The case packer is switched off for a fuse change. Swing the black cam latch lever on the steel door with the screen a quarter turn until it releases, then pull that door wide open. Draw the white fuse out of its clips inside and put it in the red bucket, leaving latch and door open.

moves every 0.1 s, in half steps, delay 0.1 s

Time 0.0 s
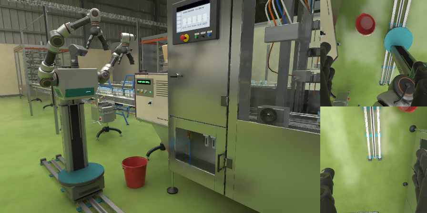C509 R387454660500600500573500568126t500425645i523574647m500574647r477574647e312436660 L422479764500600500427500432126t500576645i523426647m500426647r477426647e393448837

hold
R502506502498490498500t500506500i500494500m500494500r500494500
R504516506496476494500t500511500i500489500m500489500r500489500
R504524506493468493500t500511500i500489500m500489500r500489500
R504524506493464493500t500509499i500490499m500490499r500490499
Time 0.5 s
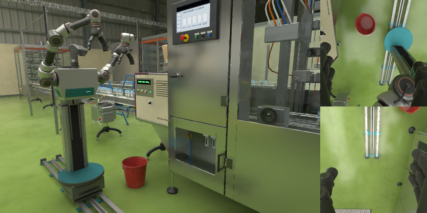C509 R388456660503600498564500577115t500432646i523565647m500565647r477565647e310436658 L422479764500600500427500432126t500576645i523426647m500426647r477426647e393448837

R504524506493464493500t500507499i500489499m500489499r500489499e480498480
R507524507491466493500t500506500i500489500m500489500r500489500
R505522508491466493500t500506500i500488500m500488500r500488500
R505522508491464493500t500507500i500487500m500487500r500487500
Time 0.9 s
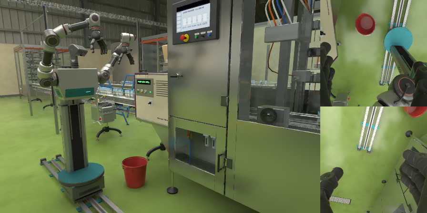C509 R389461662509599493542503591094t500440645i523552647m500552647r477552647e306436653 L422479764500600500427500432126t500576645i523426647m500426647r477426647e393448837

R504522506491464493500t500508500i500488500m500488500r500488500
R504522506492466495500t500509500i500488500m500488500r500488500e488504479
R504524506492466495500t500510499i500490500m500490500r500490500e488504481
R507524507492464495500t500511500i500495500m500495500r500495500e488508477
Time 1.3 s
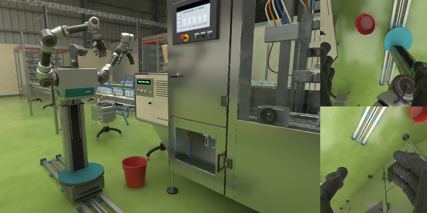C509 R390466663516598490516508598071t500449645i523538647m500538647r477538647e303437647 L422479764500600500427500432126t500576645i523426647m500426647r477426647e393448837

R506522505493464493500t500511500i500496500m500496500r500496500e490510475
R504522506493466493500t500510500
R504522506491466493500t500503500i500499500m500499500r500499500
R504524506492466495500t500507499i500495499m500495499r500495499
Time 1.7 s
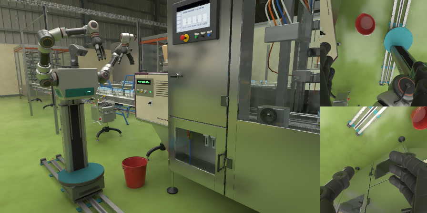C509 R391471664524596489489514598055t500460645i523533647m500533647r477533647e301439642 L422479764500600500427500432126t500576645i523426647m500426647r477426647e393448837

R504524506492464495500t500502500i500499500m500499500r500499500
R506522505491464493500t500505500e490512477
R506522505491466491500t500506499i500498500m500498500r500498500
R504522506491466491500t500513497i500494499m500494499r500494499
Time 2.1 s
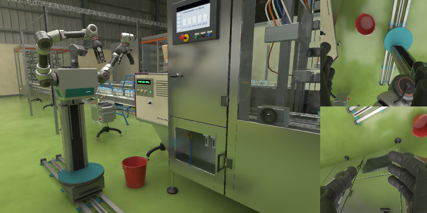C509 R393476666532594490464522591050t500464645i523531646m500531646r477531646e299442637 L422479764500600500427500432126t500576645i523426647m500426647r477426647e393448837

R504524506491466493500t500502500i500499500m500499500r500499500
R504524506491466493500t500498501i500503501m500503501r500503501
R506526505491466491500i500504501m500504501r500504501e492520473
R506526505491466491500e492520473
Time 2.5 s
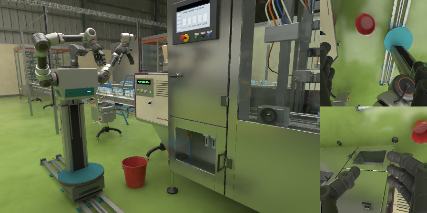C509 R394482667540591493444531577045t500468645i523530647m500530647r477530647e298446631 L422479764500600500427500432126t500576645i523426647m500426647r477426647e393448837

R504526506491466491500e494524472
R504526506493466489500e494526470
R506526505493466489500e494528470
R506528505491466489500e494530470
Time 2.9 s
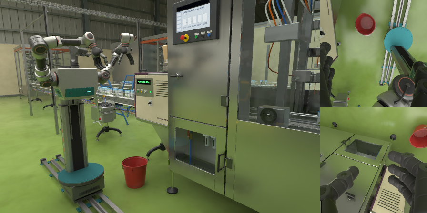C509 R396487669548587499429540558047t500467645i523531647m500531647r477531647e296451625 L422479764500600500427500432126t500576645i523426647m500426647r477426647e393448837

R506528505491466487500e494532470
R507528507493466487500
R506530505493468485500
R506532505493468485500
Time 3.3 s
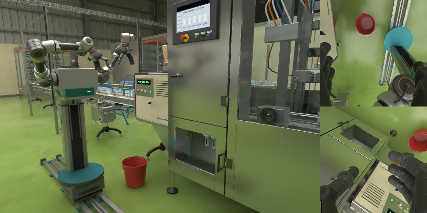C509 R397493670556582507421551535047t500466645i523531647m500531647r477531647e295458618 L422479764500600500427500432126t500576645i523426647m500426647r477426647e393448837

R506532505493468485500
R509532507493470483500
R509536507492470481500e492540473
R509538507492470479500
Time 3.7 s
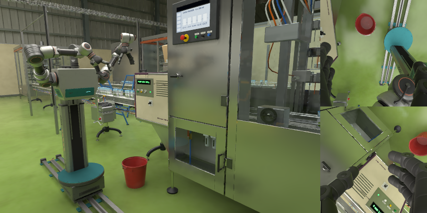C509 R399500672564575516423562513047t500466645i523531647m500531647r477531647e295467612 L422479764500600500427500432126t500576645i523426647m500426647r477426647e393448837

R509538509492472479500
R509540509492472477500
R511544509492474475500
R513548509494476472500
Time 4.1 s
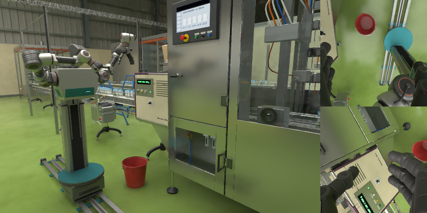C509 R402509674571565526434575492047t500466645i523531647m500531647r477531647e293478606 L422479764500600500427500432126t500576645i523426647m500426647r477426647e393447837

R513554511494480470500
R513558513493482468500
R515568515493488466500
R518576519493496464500
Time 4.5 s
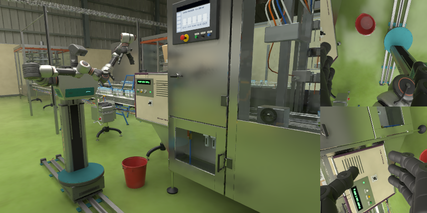C509 R405521677580550534455587479047t500466645i523531647m500531647r477531647e294496601 L422479764500600500427500432126t500576645i523426647m500426647r477426647e393447837

R520580522493506466500
R522582522495518468500
R520578524500526474500
R518572523502532480500
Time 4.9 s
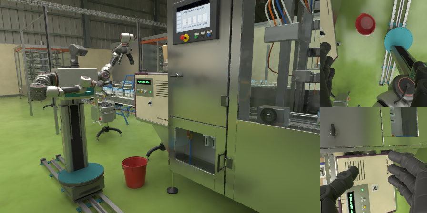C509 R409538682591531526474594477047t500466645i523531647m500531647r477531647e299530603 L422479764500600500427500432126t500576645i523426647m500426647r477426647e393447837

R518564521505536484500
R516556519507536487500e528614576
R515550517507536491500
R513546515509536491500
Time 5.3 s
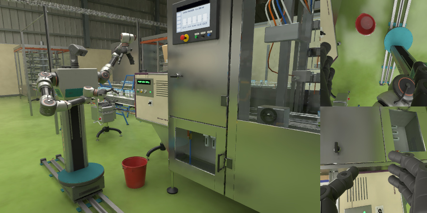C509 R413551685598521503480597486047t500466645i523531647m500531647r477531647e306559617 L422479764500600500427500432126t500576645i523426647m500426647r477426647e393447837

R511542515509536493500
R511540515509536493500
R511538515509536493500
R511536513509536493500
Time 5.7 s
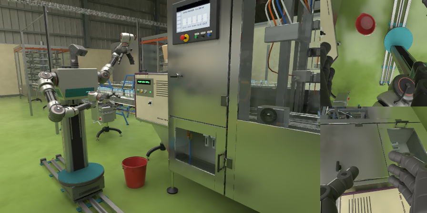C509 R415560688596516478483599498047t500466645i523532647m500531647r477531647e312574634 L422479764500600500427500432126t500576645i523426647m500426647r477426647e393447837

R507526509508528495500
R502512504504512498500
R500502500
hold
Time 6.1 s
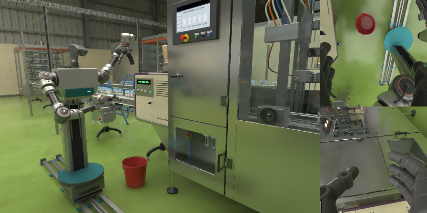C509 R416565689592515464486599505047t500466645i523532647m500531647r477531647e315580646 L422479764500600500427500432126t500576645i523426647m500426647r477426647e393448837

hold
B501500501
B505500505
B511500510
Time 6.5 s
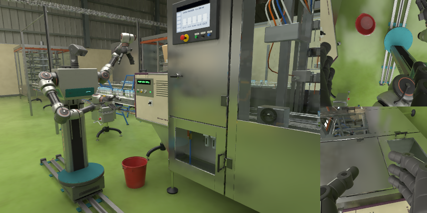C509 R417565690592515464486599505047t500466645i523532647m500531647r477531647e315580646 L422479764500600500427500431126t500576645i523426647m500426647r477426647e393448837

B516500515
R504502498 B521499520
B526499525
B531499530
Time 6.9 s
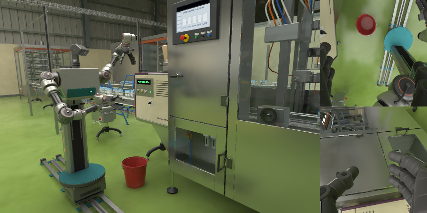C509 R425565690594515469486599504047t500466645i523532647m500531647r477531647e324580642 L426479764500600500431500428126t500576645i523426647m500426647r477426647e393448836

B536497534
B541495537
B546494541
B550493545
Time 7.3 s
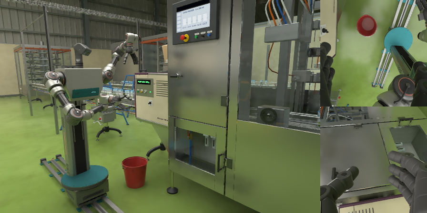C509 R441565690597515479486599503047t500466645i523532647m500531647r477531647e345580633 L434479765500600500439500421126t500576645i523426647m500426647r477426647e393448833

B554490548
B557486551
B560484554
B563481556
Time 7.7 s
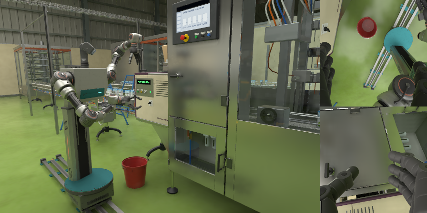C509 R462565691599515494485599501047t500466645i523532647m500531647r477531647e375580620 L444479764500600500452500412126t500576645i523426647m500426647r477426647e394448826

B564477557
B565473559
B565470560
B564467560
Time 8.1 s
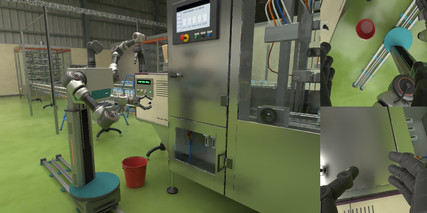C509 R484565691598515511485599498047t500466645i523532647m500531647r477531647e411580607 L453479760500600500468500405126t500576645i523426647m500426647r477426647e393448812

B562463560
B560461560
B558459559
B554458557
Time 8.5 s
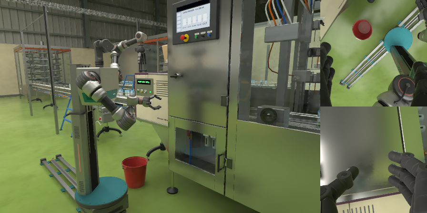C509 R503565691594515529486599495047t500466645i523532647m500531647r477531647e447580595 L460479752500600500486500401126t500576645i523426647m500426647r477426647e391448794

B550457556
B546457554
B542457552
B537458549
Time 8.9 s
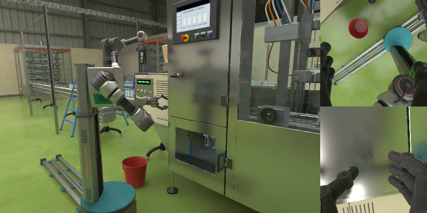C509 R516565691588515545487599493047t500466645i523531647m500531647r477531647e478580587 L463479744500600500503500400126t500576645i523426647m500426647r477426647e389448773

B533460546
B529463542
B525466539
B520469535
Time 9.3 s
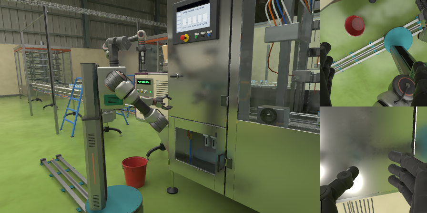C509 R523565690581515557488599491047t500466645i523531647m500531647r477531647e501580582 L464479735500600500517500401126t500576645i523426647m500426647r477426647e387448754

B517472530
B514476525
B511480521
B508485517
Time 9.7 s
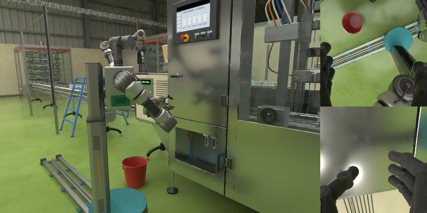C509 R526565689576515564489599490047t500466645i523532647m500531647r477531647e515580580 L463479729500600500526500403126t500576645i523426647m500426647r477426647e385448740

B505490512
B503494506
hold
hold
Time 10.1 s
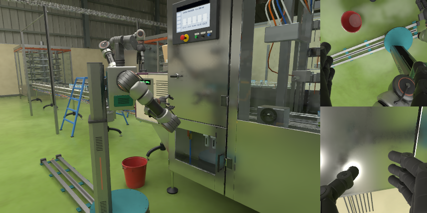C509 R527565689574515566489599490047t500466645i523531647m500531647r477531647e520580579 L462479727500600500529500404126t500576645i523426647m500426647r477426647e384448734

hold
hold
hold
hold
R500498500 L500498500
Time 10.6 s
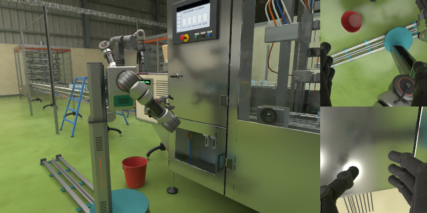C509 R527565689574515566489599490047t500466645i523532647m500531647r477531647e520580579 L462479727500600500529500404126t500576645i523426647m500426647r477426647e384448734

R500492500e500492500 L500492500e500492500
R500482500e500482500 L500484500e500482500
R500474500e500472500 L500474500e500472500
R500464500e500464500 L500464500e500464500
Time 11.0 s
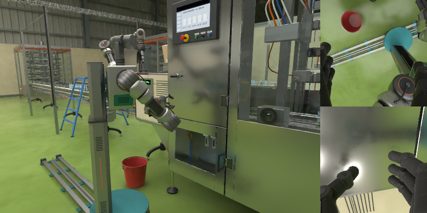C509 R527563689574515566489599490047t500466645i523532647m500531647r477531647e520578579 L463477727500600500529500404126t500576645i523426647m500426647r477426647e384446734

R500456500e501458502 L500454500e502458499
R500448500e502456503 L500448500e502456496
R500452500e501458502 L500454500e502458499
R500460500e500460500 L500460500e500460500
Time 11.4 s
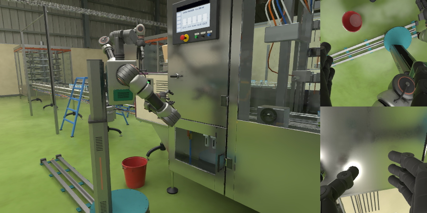C509 R527553689574515566489599490047t500466645i523532647m500531647r477531647e521569580 L463467727500600500529500404126t500576645i523426647m500426647r477426647e384437734

R500462500e499462498 L500462500e500460500
R500460500e500460500 L500460500e500460500
R500462500e500460500 L500462500e500460500
R500460500e500460500 L500460500e500460500
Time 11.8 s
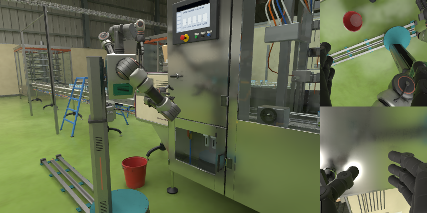C509 R527544689574515566489599490047t500466645i523532647m500531647r477531647e520561580 L463458727500600500529500404126t500576645i523426647m500426647r477426647e384428734

R500460500e500460500 L500460500e500460500
R500460500e500460500 L500460500e500460500
R500462500e500460500 L500462500e498462501
R500460500e500460500 L500460500e500460500
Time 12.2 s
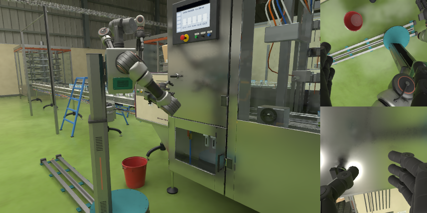C509 R527535689574515566489599490047t500466645i523532647m500531647r477531647e520552580 L463449727500600500529500404126t500576645i523426647m500426647r477426647e384419734

R500462500e499460498 L500462500e500460500
R500460500e499460498 L499462498e498460501
R500458500e500458500 L500458500e500458500
R500458500e500458500 L500458500e500458500
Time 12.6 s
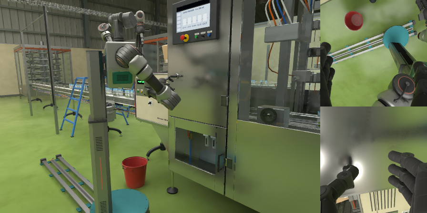C509 R527526689574515566489599490047t500466645i523532647m500531647r477531647e520543580 L463440727500600500529500404126t500576645i523426647m500426647r477426647e384410734

R500460500e500458500 L500460500e500460500
R500458500e500460500 L500458500e500460500
R500460500e500460500 L500458500e500460500
R500462500e500460500 L500462500e500460500
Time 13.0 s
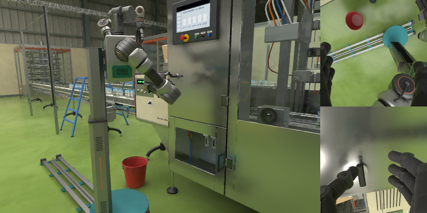C509 R527517689574515566489599490047t500466645i523532647m500531647r477531647e520534580 L463431727500600500529500404126t500576645i523426647m500426647r477426647e384401734

R500464500e499462498 L500466500e498462501
R500472500e498464497 L500472500e498464504
R500482500e498474497 L500480500e498474504
R500492500e499488498
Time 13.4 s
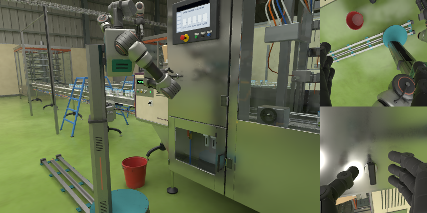C509 R527509689574515566489599490047t500466645i523531647m500531647r477531647e520525580 L462423727500600500529500404126t500576645i523426647m500426647r477426647e384392734

hold
hold
hold
hold
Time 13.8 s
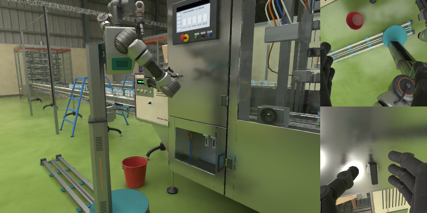C509 R527509689574515566489599490047t500466645i523532647m500531647r477531647e520524579 L463422727500600500529500404126t500576645i523426647m500426647r477426647e384391734

R494500536t500502500i500498500m500498500r500498500
R490500572t500505500i500494500m500494500r500494500
R494502583t500505500
R502504581500498500500t500505500
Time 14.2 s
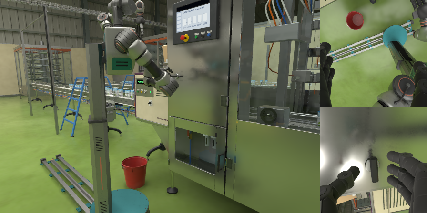C509 R526509699574515566489599490042t500469645i523528647m500528647r477528647e518523586 L463422727500600500529500404126t500576645i523426647m500426647r477426647e384391734

R509504572t500504499i500498499m500498499r500498499
R516504561t500508498i500496499m500496499r500496499
R520504549t500502500i500499500m500499500r500499500
R522504540t500504499i500498500m500498500r500498500
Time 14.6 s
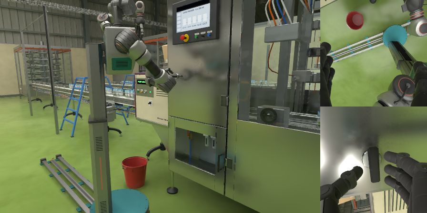C509 R528510714574514566489599490032t500475644i523524646m500524646r477524646e515519598 L463422727500600500529500404126t500576645i523426647m500426647r477426647e384391734

R523506530500498500500t500498501i500501501m500501501r500501501
R519506524i500501500m500501500r500501500
R513502513
hold
